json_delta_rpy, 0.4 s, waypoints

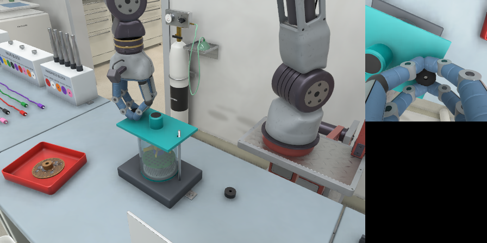R 707 -249 177, -1 0 -100, 43 -90 0, 0, tips 19 -7 145, 18 3 144, -18 6 146, -18 -4 145. Base. Camera 1080 207 511, -65 -54 -53, -64 77 0

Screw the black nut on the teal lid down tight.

{"arm": {"position": {"x": 0.5, "y": 0.7, "z": 1.0}, "rotation": {"roll": -0.3, "pitch": -0.3, "yaw": -52.1}, "thumb": {"thumb_x": 0.0, "thumb_y": 19.1, "thumb_z": -11.0}, "index": {"index_x": 0.0, "index_y": -26.1, "index_z": -16.5}, "middle": {"middle_x": 0.0, "middle_y": -29.6, "middle_z": -18.8}, "ring": {"ring_x": 0.0, "ring_y": 27.6, "ring_z": -17.5}}, "base": {"forward": 0.0, "left": 0.2, "turn_left": 0.0}}
